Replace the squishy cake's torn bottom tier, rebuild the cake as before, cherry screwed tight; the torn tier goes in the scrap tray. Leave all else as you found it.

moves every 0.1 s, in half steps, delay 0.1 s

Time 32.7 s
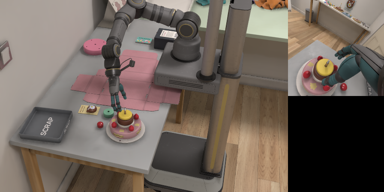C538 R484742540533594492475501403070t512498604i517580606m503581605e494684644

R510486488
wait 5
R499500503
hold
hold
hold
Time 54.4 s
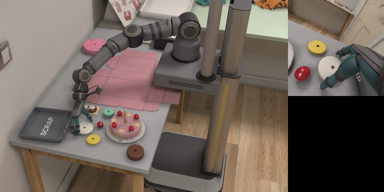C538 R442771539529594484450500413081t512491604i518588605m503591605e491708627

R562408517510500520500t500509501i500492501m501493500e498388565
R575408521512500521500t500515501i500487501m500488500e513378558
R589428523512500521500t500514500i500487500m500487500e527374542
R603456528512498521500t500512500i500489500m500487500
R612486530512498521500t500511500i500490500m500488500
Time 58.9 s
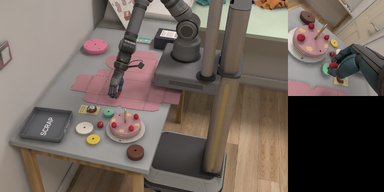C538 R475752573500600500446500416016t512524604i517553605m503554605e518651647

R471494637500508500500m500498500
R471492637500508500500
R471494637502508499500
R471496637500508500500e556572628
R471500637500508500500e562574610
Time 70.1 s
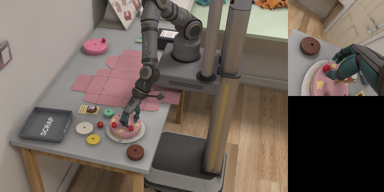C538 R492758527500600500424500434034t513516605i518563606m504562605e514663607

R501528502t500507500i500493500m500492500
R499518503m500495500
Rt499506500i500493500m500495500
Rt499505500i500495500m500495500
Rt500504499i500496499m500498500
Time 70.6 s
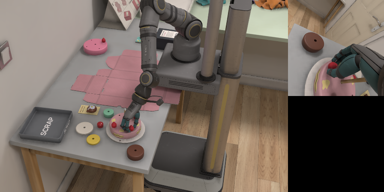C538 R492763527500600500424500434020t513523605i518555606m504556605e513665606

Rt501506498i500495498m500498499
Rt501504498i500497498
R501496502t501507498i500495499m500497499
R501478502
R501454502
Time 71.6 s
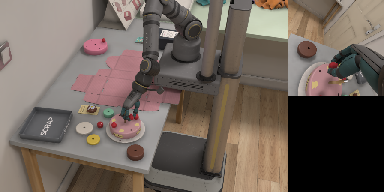C538 R492743528500600500424500435016t513525604i517553606m503553605e520653615

R461456597500502500500t501509498m500497499
R452486621
R450498627501502497500
R450500627501502497500
R449500627
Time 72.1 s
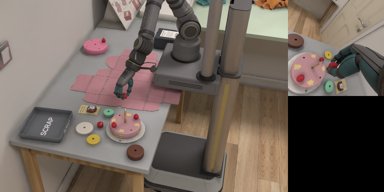C538 R483735550500600500423500436015t513525604i518553606m503553605e529644631

R449500627500504500500
R449500627
R449500627e510500575
R449500629e498512592
R448498630500502500500e494522605
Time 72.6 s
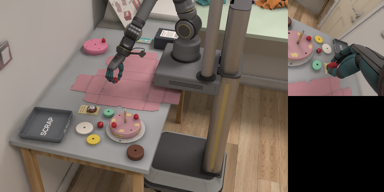C538 R472735578500600500422500437015t513525604i518553606m503553605e534643646

R448498630e494532612
R448498630e498542614
R449500629500502500500e502552613
R449500627e507558606
R449500627503504501500e511562595
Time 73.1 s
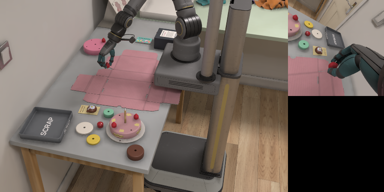C538 R461735606500600499421500438015t513525604i518553606m503553605e534652671

R450500627e513564582
R450500627
R450500627500502500500
R450502625
R451512624500502500500
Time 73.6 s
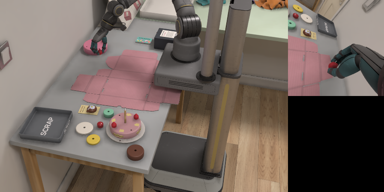C538 R450735634500600500420500439015t513525604i518553606m503553605e536667688

R452526621
R453540618502504499500
R453550614
R454556611e477572520
R454558611501502502500
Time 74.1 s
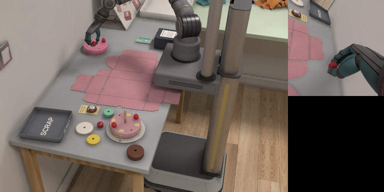C538 R439742661501600500419500441015t513525604i518553606m503553605e533682694

R455558613
R453556614
R454556611500502500500
R457554608
R463546589
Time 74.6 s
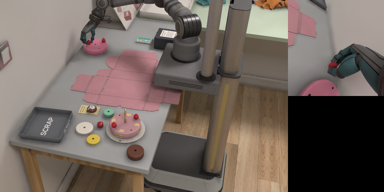C538 R429755686500600499419500442015t513525604i518553606m503553605e524698694

R473534569503502501500
R484518539
hold
hold
hold
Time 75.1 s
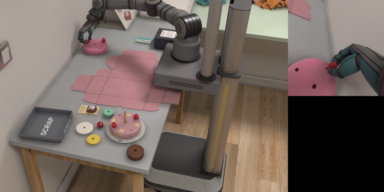C538 R425762698500600500418500442015t513525604i518553606m503553605e517704690

hold
hold
R501498497
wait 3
R500504500
R502510499
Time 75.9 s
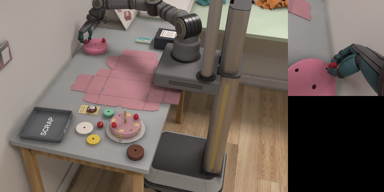C538 R425761698500600500418500442015t513525604i518553606m503553605e518704690

R502514499
R500512500
R500512500
R500510500
hold
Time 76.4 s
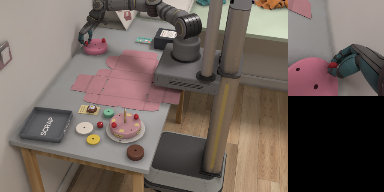C538 R425764697500600500418500442015t513525604i518553606m503553605e518705690

hold
hold
R500494500
R500488500
R500482500
R500482500
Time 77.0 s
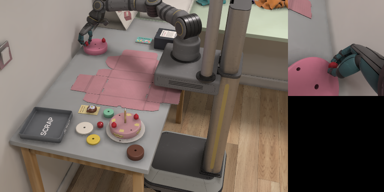C538 R425764697500600500418500442015t513525604i518553606m503553605e518704690

R500486500
Rt500508498i499493498
hold
hold
R500504500
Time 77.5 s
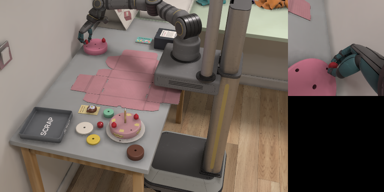C538 R425761697500600500418500442015t512525604i517553606m503553605e518703690

R500508500
R500512500
R500512500
R500512500
R500512500
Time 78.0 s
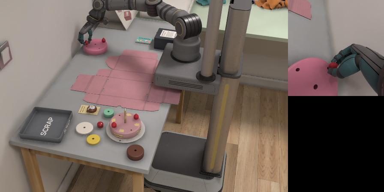C538 R425764697500600500418500442015t512525604i517553606m503553605e518705690

hold
hold
hold
R500502500
R500506500
R500508500
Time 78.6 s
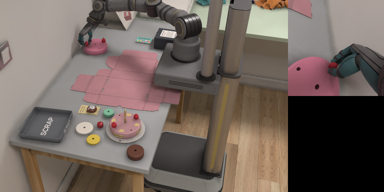C538 R425765697500600500418500442015t512525604i517553606m503553605e517705690

R500506500t501506499i500495499m500498500
Rt500502500i500498500m500499500
R500498500t500499500i500501500m500501500
Rt500499500m500502500
R500500500t500498500i500502500m500503500
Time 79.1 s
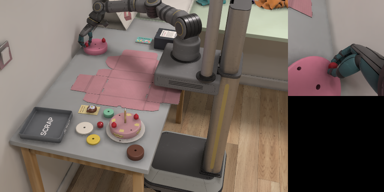C538 R425766697500600500418500442018t512523605i517553606m503553605e517706689

R500500500t500498500i500503500m500503500
R502494499t500495500i500507500m500506500
R502472499t500494500i500508500m500507500
R504450494t501495500e512478510
R511446459e532464520
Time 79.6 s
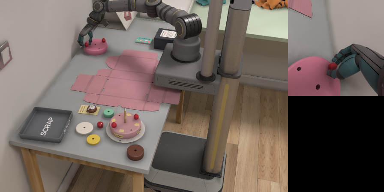C538 R425764697500600500418500442030t512518605i517561606m503561605e518704690

R522458418e547458528
R533476386
R539486374
R542490371
R542492371
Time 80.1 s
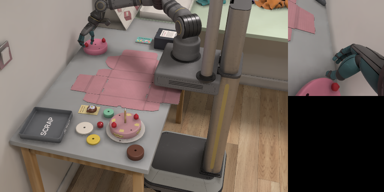C538 R431756677500600501418500443034t513516605i517563606m503563605e528692695

R541492369
R539492370e499440480
R539492370e490438471
R538492372e483434461
R540494372e476426445
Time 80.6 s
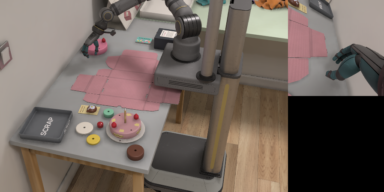C538 R440755648500600501418500443034t513516605i517563606m503563605e527677690

R538496372e469424431
R540498372e467420414
R538500372
R540500372
R538500372
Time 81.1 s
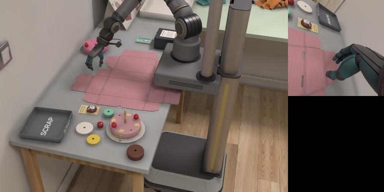C538 R448754619500600501418500442034t513516605i517563606m503563605e520659669

R537500380
R533498390
R533496390
R534496383
R537498375
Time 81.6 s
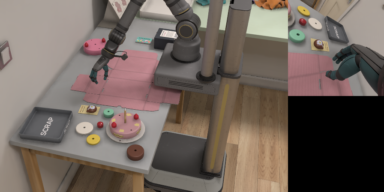C538 R456754593500600500418500443034t513516605i517563606m503563605e521648633

R538498372
R538500372
R540500372
R540500372
R540500372
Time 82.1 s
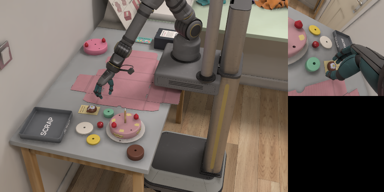C538 R464754565500600500418500443034t513516605i517563606m503563605e528650611

R541502373
R539502374
R534500388
R528500411
R518500442
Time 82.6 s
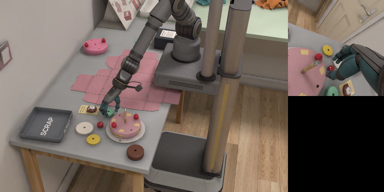C538 R473755537500600501418501443034t513516605i517563606m503563605e533657597

hold
R503498492
hold
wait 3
R498500505
hold
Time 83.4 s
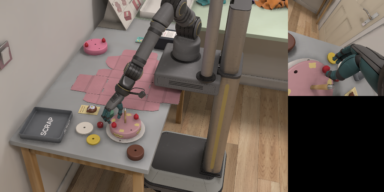C538 R474755531500600500418500442034t513516605i517563606m503563605e534658595

hold
R497498504
hold
hold
R500512500
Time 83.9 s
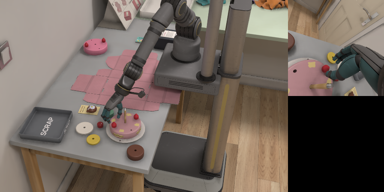C538 R474755532500600500418500443034t513516605i517563606m503563605e533658595

R500528500
R500540500
R500538500t500504500i500495500m500497500
R501528502t500507500i500493500m500491500
R501518502i500493500m500495500
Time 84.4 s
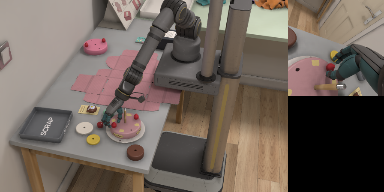C538 R474762531500600500418500442028t513519605i517559606m503560605e534662591

Rt500506500i500493500m500495500
Rt500505500m500496500
Rt500503499i500496499m500498500
Rt500506498i500494498m500497499
Rt500503498i500496498m500499499
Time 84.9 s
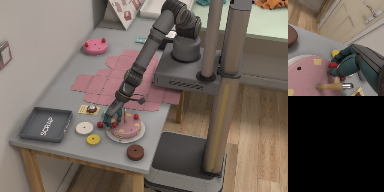C538 R474763531500600500418500442017t513524605i517553606m503554605e534663590

R499496503t500506499i500495499m500497499
R499480503
R497460504t501507499
R497446508
R496444520500502500500
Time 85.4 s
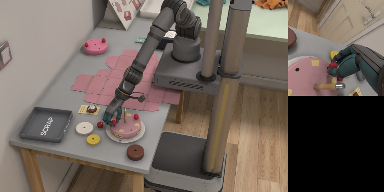C538 R474758532500600500418500442016t513524605i518552606m503553605e534660594

R488456553500504500500
R479470586500506500500
R471480614500506500500
R468484622500506500500
R468488627500508500500
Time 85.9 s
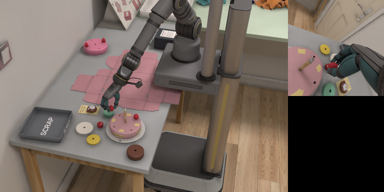C538 R470751550500600500416500446016t513524605i518552606m503553605e534651605

R468494627499508498500
R471496628499508498500
R468498627502508499500
R470498626502508499500
R468500627502508499500
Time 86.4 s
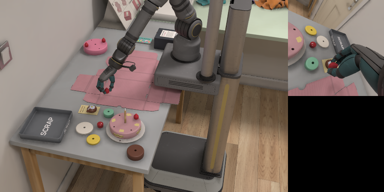C538 R463750578500600500413500451016t513524605i518552606m503553605e531646620

R469500628500508500500
R469500628500508500500
R469500628500508500500
R468500631500508500500
R468500631500508500500
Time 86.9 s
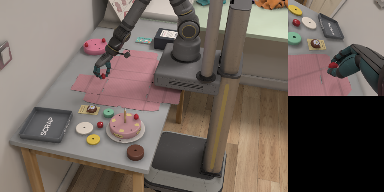C538 R456750606500600500410500456016t513524605i518552606m503553605e527645640

R467498629500508500500
R467498629500508500500
R466496630498508501500
R468498631498508501500e525562634
R468498631500508500500
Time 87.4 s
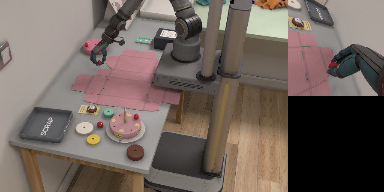C538 R449750634500600500408500461016t513524605i518552606m503553605e529654669

R469498628500510500500
R469500628500508500500
R468500627500508500500
R469500628500508500500
R470500626500508500500
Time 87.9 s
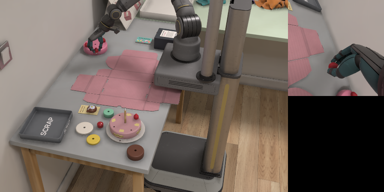C538 R442750663500600500406500467016t513524605i518552606m503553605e535669688

R470500626500508500500
R470502626500508500500e502564532
R467504625500508500500e494564525
R468514622502508499500e485566519
R469526620503508501500
